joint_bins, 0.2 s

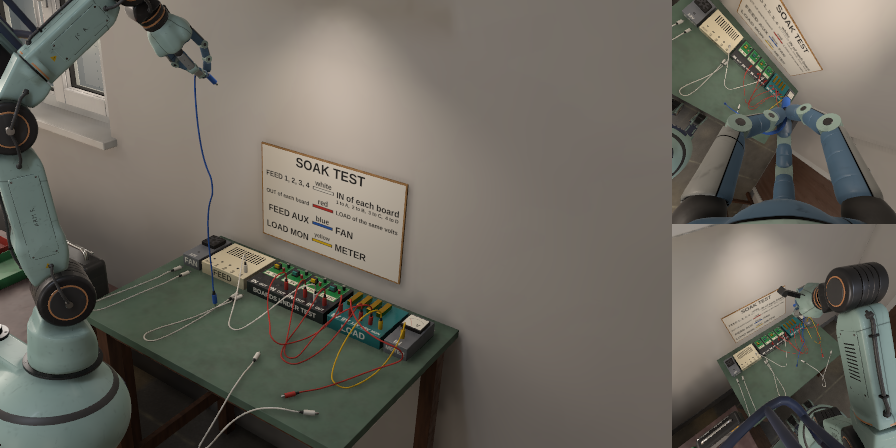R joints 24 -21 65 10 87 53, 330 -85 727, 63 -15 -76, 17 -93 32, 0, tips 0 -6 146, 10 5 148, -6 4 146. Torso joints 262. Base. Camera -757 -1201 1131, 74 51 -45, 58 -81 3

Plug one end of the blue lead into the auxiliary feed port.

128 128 128 128 128 128 0 128 128 128 128 128 128 128 128 128 128 128 128 128
